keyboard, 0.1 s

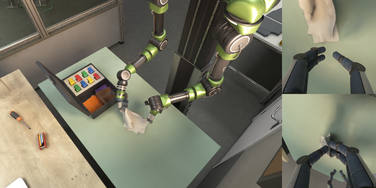R -87 1127 624, 12 92 -37, 40 30 87, 0, tips 0 -9 144, 12 6 146, -12 7 146. L 107 1150 561, -19 96 -19, 55 26 79, 18, tips 0 18 145, 12 -17 146, -12 -17 146. Base. Camera 2084, 2 83 55, 100 -3 0

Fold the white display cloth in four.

L> a10 f7 w4 i2 q1 l2
